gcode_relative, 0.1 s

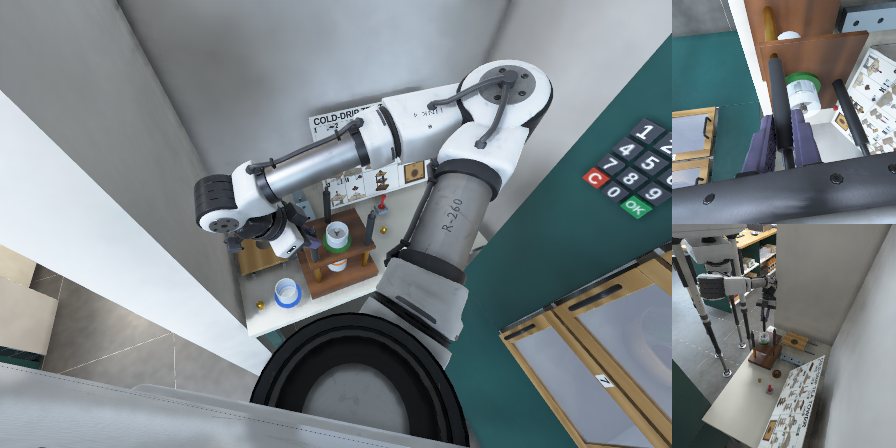R 529 110 985, 36 -43 -83, 77 64 0, 17. Base. Head 9 54. Camera 242 12 1448, 58 10 -81, 16 -99 0

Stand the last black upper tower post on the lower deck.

G91 G1 X0.1 Y0.0 Z-3.8 A0.0 B0.0 C0.0 S0.2
